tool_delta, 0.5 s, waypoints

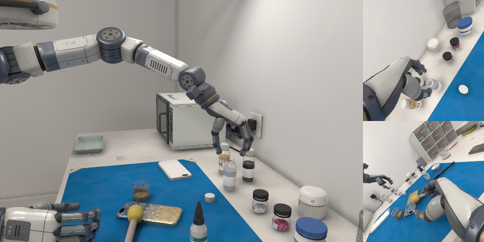R -194 307 523, 57 25 79, 81 -3 -58, 50, tips 15 15 124, 21 79 125, 4 79 125, -12 80 122, -27 82 109. L 136 253 751, 4 100 -1, -98 4 22, 47, tips 15 -16 124, 24 -78 125, 6 -78 125, -10 -40 66, -21 -39 60. Camera 370, 0 22 97, 100 0 0

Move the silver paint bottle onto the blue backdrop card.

R500500500500500500501t500500500i500500500m500500500r500501500l500500500 L500501517500500500501t500500500i500500500m500500500r500500500l500500500
